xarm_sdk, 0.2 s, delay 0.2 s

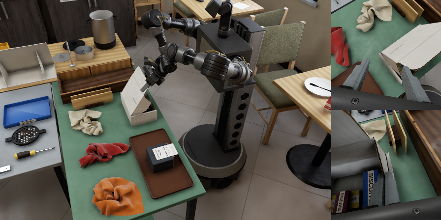R 535 -132 144, 83 4 -56, 5 -100 0, 2. L 549 134 295, 49 -33 -81, -70 -70 -14, 59. Base. Camera 833 1302 1202, -24 -71 -67, -95 32 0
right.set_servo_cartesian([534.7, -131.7, 143.9, 179.9, -56.1, 3.1])
right.set_gripper_position(14)
left.set_servo_cartesian([549.4, 133.6, 294.5, -170.4, -34.7, -50.3])
left.set_gripper_position(453)
base.move(0.0, 0.0, 0.0)

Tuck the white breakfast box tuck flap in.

right.set_servo_cartesian([534.9, -132.0, 142.8, 180.0, -55.8, 3.0])
right.set_gripper_position(3)
left.set_servo_cartesian([562.6, 62.4, 302.2, -170.4, -30.0, -68.3])
